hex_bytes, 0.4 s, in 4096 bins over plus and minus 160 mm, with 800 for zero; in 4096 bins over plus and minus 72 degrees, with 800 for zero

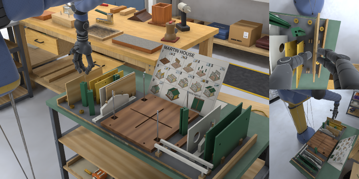R -300 784 1647, -5 100 3, -77 -6 64, 16, tips 0 -19 175, 15 20 177, -15 20 177. Base. Camera 968, -1 49 87, 100 3 0

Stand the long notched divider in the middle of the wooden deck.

7F081C848800800800F6B8007BF82180081E81D80081E81D800800800
